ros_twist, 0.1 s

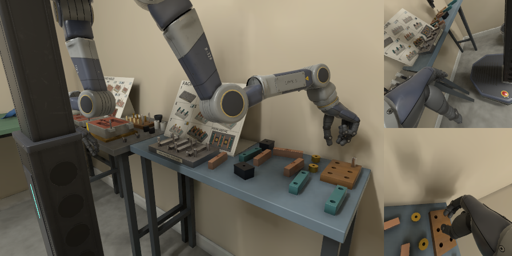R 560 -478 925, -1 0 -100, 77 -63 -1, 22, tips 15 28 125, 24 65 125, 6 66 125, -10 40 66, -21 40 59. L 53 321 837, 0 0 -100, -70 71 0, 96, tips 15 12 123, 21 -106 124, 4 -106 125, -13 -107 122, -28 -104 102. Base. Camera -251 -640 1203, 68 67 -30, 69 -72 -4

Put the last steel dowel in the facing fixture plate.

right_twist: {linear: {x: 0.062, y: -0.152, z: -0.033}, angular: {x: 0.00, y: 0.00, z: -0.20}}
right_gripper: {position: 0.022}
right_thumb: {thumb_x: 0.000, thumb_y: 0.000, thumb_z: 0.000}
right_index: {index_x: 0.000, index_y: 0.000, index_z: 0.000}
right_middle: {middle_x: 0.000, middle_y: 0.000, middle_z: 0.000}
right_ring: {ring_x: 0.000, ring_y: 0.000, ring_z: 0.000}
right_little: {little_x: 0.000, little_y: 0.000, little_z: 0.000}
left_twist: {linear: {x: 0.000, y: 0.000, z: 0.000}, angular: {x: 0.00, y: 0.00, z: 0.00}}
left_gripper: {position: 0.096}
left_thumb: {thumb_x: 0.000, thumb_y: 0.000, thumb_z: 0.000}
left_index: {index_x: 0.000, index_y: 0.000, index_z: 0.000}
left_middle: {middle_x: 0.000, middle_y: 0.000, middle_z: 0.000}
left_ring: {ring_x: 0.000, ring_y: 0.000, ring_z: 0.000}
left_little: {little_x: 0.000, little_y: 0.000, little_z: 0.000}
cmd_vel: {linear: {x: 0.000, y: 0.000}, angular: {z: 0.00}}
